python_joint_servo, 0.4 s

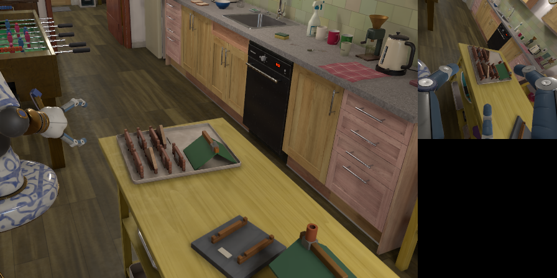R joints 36 -5 -29 129 51 97 -50, 313 -88 334, 53 74 -41, 84 -53 12, 109, tips 0 -65 147, 53 31 147, -53 31 147. Torso joints 533. Base. Camera 356 -1281 900, 27 84 -47, 96 -29 4
arm.servo_j([0.622, -0.079, -0.511, 2.244, 0.898, 1.689, -0.879])
arm.gripper.move(0.109)
arm.move_thumb(0.000, -0.065, 0.147)
arm.move_index(0.053, 0.031, 0.147)
arm.move_middle(-0.053, 0.031, 0.147)
torso.move(0.533)
base.move(0.000, 0.000, 0.000)

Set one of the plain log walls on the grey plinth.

arm.servo_j([0.622, -0.077, -0.511, 2.243, 0.899, 1.690, -0.880])
arm.gripper.move(0.079)
arm.move_thumb(0.000, -0.053, 0.147)
arm.move_index(0.037, 0.021, 0.147)
arm.move_middle(-0.037, 0.021, 0.147)
base.move(0.015, -0.007, 0.010)
